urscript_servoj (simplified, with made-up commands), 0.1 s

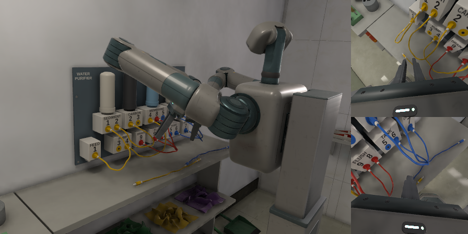R joints 99 24 -105 138 -109 99 -13, 480 -138 136, 40 -24 -88, -76 -63 -17, 0. L joints 115 20 -106 137 -88 97 -17, 453 147 215, 32 38 -87, 77 -63 1, 21. Torso joints 726. Camera -341 969 590, 63 -74 -25, -75 -66 6
right: servoj([1.7322, 0.4268, -1.8355, 2.4132, -1.9048, 1.7324, -0.2341])
right: rq_move(255)
left: servoj([2.0010, 0.3500, -1.8452, 2.3838, -1.5331, 1.6982, -0.2915])
left: rq_move(214)
set_torso([0.726])

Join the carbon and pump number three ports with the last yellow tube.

right: servoj([1.7339, 0.3548, -1.9214, 2.3829, -1.8112, 1.7335, -0.0185])
left: servoj([1.9622, 0.3583, -1.8992, 2.4123, -1.5046, 1.6970, -0.0842])
left: rq_move(215)
set_torso([0.725])
